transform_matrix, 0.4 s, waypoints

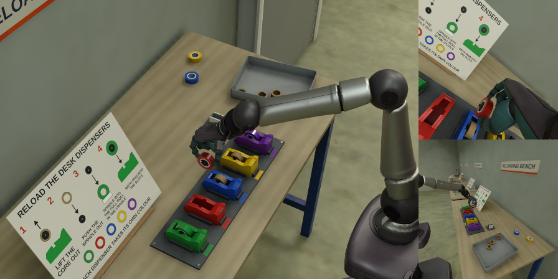R 596 142 139, 0 0 -100, 100 1 0, 27, tips 15 18 124, 15 75 125, 7 45 63, -10 42 56, -22 42 51. Base. Camera -3 1179 1440, 35 -61 -72, -87 -50 0
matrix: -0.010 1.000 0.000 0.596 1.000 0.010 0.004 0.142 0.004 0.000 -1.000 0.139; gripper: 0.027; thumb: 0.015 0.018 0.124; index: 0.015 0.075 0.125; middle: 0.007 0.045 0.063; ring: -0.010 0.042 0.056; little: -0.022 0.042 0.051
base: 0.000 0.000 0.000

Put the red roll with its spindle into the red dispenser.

matrix: -0.018 1.000 -0.005 0.562 1.000 0.018 0.011 0.222 0.011 -0.005 -1.000 0.117; gripper: 0.012; thumb: 0.016 0.028 0.122; index: 0.016 0.063 0.123; ring: -0.010 0.042 0.057
